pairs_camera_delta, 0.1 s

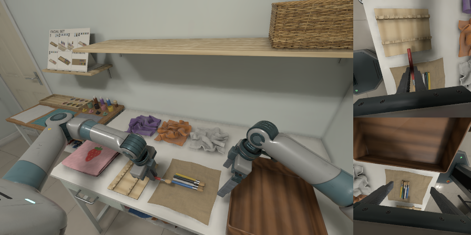R 189 240 658, -26 73 63, -37 53 -76, 128. L -108 272 770, 16 66 73, 34 -73 59, 12. Base. Camera 1533, -7 -84 -54

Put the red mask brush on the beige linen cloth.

R: position x=+0 y=+0 z=+0 | L: position x=+59 y=-1 z=+1 rotation rx=+7.0 ry=+1.4 rz=-2.9 grip=-3
